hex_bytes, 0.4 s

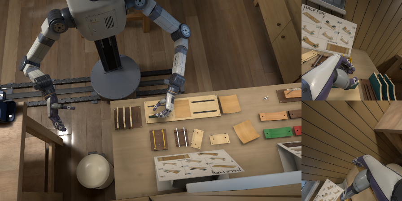R -393 1194 349, 90 9 -43, -43 34 -84, 96, tips 15 -12 123, 21 106 124, 4 106 125, -13 107 122, -28 104 102. L 46 1416 458, -77 55 -33, -35 8 93, 18, tips 15 -30 124, 21 -63 125, 4 -63 125, -12 -64 122, -27 -66 109. Base. Camera 1528, 1 94 35, 100 -1 0

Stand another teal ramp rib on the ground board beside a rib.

8008008008008008000008008008008008008008008008008008008008008008009288A58B0A687B8644CEE800800800800800800800800800800800800800800800800800800
